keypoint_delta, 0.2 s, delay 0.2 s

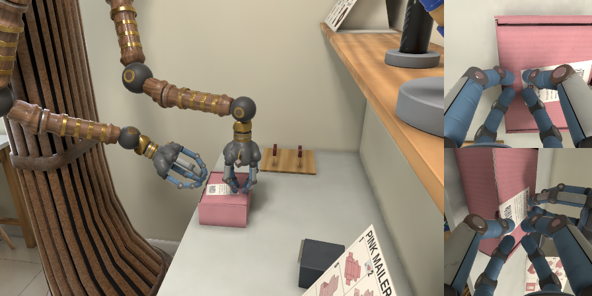R -87 602 1112, 86 50 -13, 25 -61 -75, 21, tips 0 -20 179, 20 0 178, 0 21 179, -21 0 179. L 54 627 1087, -3 100 0, -81 -2 -59, 23, tips 0 23 179, 20 -1 178, 0 -20 178, -22 0 179. Base. Camera 1490, -1 40 92, 100 2 0

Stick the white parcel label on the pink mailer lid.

R500475467474538523496510480t500485500i515500500m500514500r487500500 L486485503481499490512501513t500502500i515502505m502484506r498500500
